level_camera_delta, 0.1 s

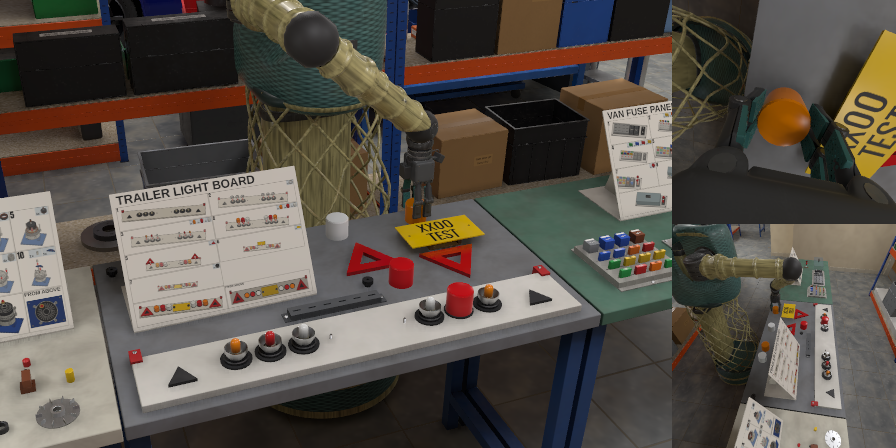R 223 1015 1916, 0 100 0, 35 0 -94, 56. Base. Camera 1058, 0 49 87, 100 -1 0

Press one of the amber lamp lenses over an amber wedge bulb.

R496483494500500500489
